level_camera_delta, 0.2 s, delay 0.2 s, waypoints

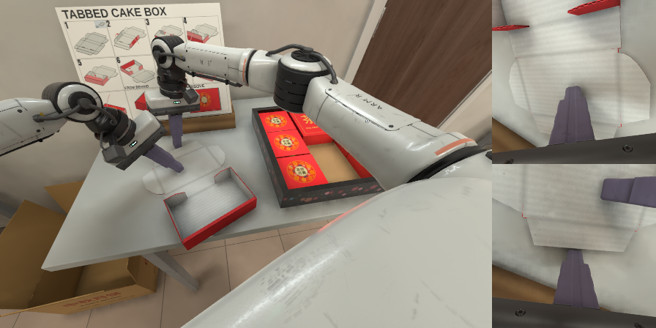R -221 390 442, -20 98 -7, -80 -20 -56, 0. L -193 389 340, 35 90 25, -74 43 -52, 0. Base. Head -32 48. Camera 405, 0 74 67, 100 0 0

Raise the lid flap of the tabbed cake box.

R509501490500500500500 L498511501499499501501 B500500500 E501500
